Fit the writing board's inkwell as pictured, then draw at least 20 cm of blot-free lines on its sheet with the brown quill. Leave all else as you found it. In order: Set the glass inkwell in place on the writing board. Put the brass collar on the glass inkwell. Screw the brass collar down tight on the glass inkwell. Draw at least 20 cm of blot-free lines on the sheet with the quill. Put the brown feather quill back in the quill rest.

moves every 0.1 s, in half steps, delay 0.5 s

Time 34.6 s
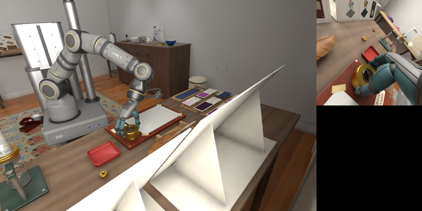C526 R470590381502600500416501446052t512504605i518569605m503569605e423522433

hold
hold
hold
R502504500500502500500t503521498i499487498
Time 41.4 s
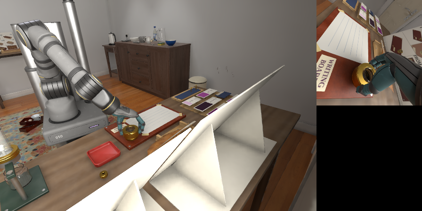C526 R471590381498600500600502502051t511507605i518571605m503570605e390507419

R502502502500574500500t503524496i499481498m501491499
R502502502498576500500e524500538
R502502500498586500500
R502502500496608502500
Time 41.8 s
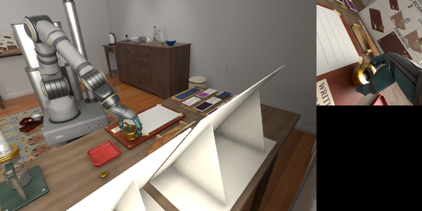C526 R470590382499600501588501452051t512508604i518573605m503572605e391504429

R502502498496628502500
R502502498496644502500
R502502498496652502500
R502502500498654502500
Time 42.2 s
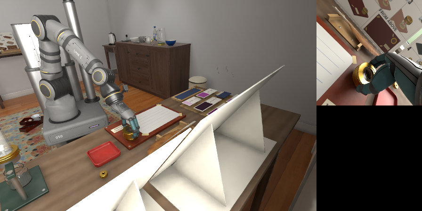C526 R470590382500600502559502419051t512508604i517573605m503572605e395504434

R502502500498654502500i500484498m500493499
R502502502500654502500
R502502502500648502500
R502502502500628502500t505526496
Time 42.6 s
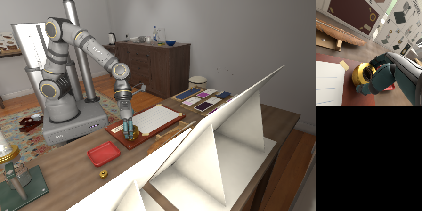C526 R470590382501600501488501401051t512507604i517571605m503570605e407509438

R502502500500604504500
R502502500502580502500
R502502500502558502500
hold
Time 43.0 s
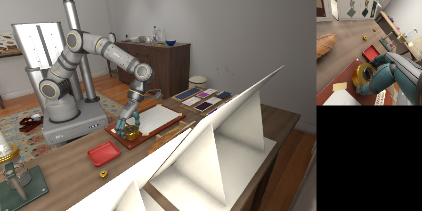C526 R470590382502600500416501445051t511507604i518571605m503570605e424522434

hold
hold
hold
R500500498500500500500
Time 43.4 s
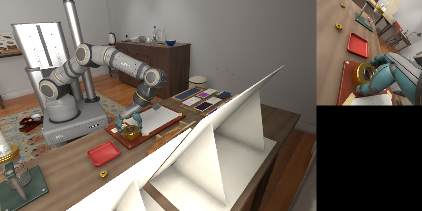C526 R471591382501600500400501494051t512507604i518572605m503571605e430533427

Rt503522497i499485499m501493499
R500502498500502500500t501509500i500494500m500497500
R500502498500506500500t500499500i500501500m500501500
R500502498500506500500t500499500m500501500
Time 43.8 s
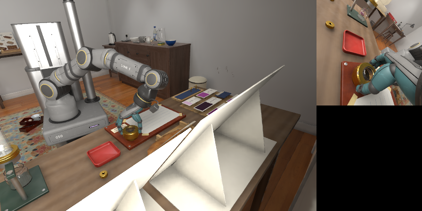C526 R471591382500600500400500501051t513508605i518572605m503571605e431534425

Rt501499500i500502500m500502500
R500500500500478502500t501498500i500502500m500502500
R500502500500448502500t501495500i500504500m500504500
R500500500500408500500t500491500i500508500m500509500
R498500500500378500500t500493500i500506500m501507500
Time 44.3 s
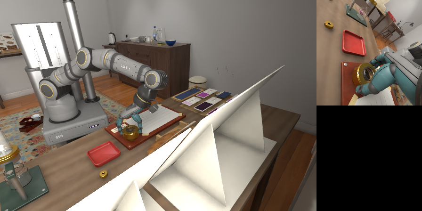C526 R471591382501600500400501503055t512506605i518574605m503573605e431535425

R498500500500358500500i500502500m501504500
R498500500498348500500
R500500500498344500500t500501500
R500502502498344500500t500501500
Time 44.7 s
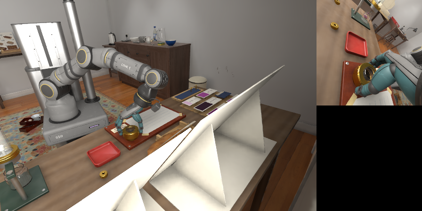C526 R471591381500600500402500481065t513501605i518579605m503578605e430531429

R500502504500344500500
R500504504500346500500
R500502504500360500500
R500502504500378498500
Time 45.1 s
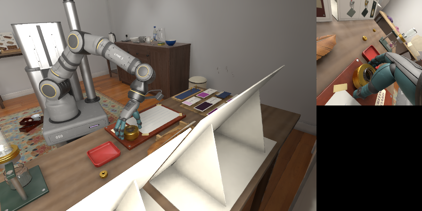C526 R471590381500600500446500416072t513497605i518581605m504582605e417515437

R500502502500394498500
R498502498500406498500
R498500496498416498500
R500500496498422498500
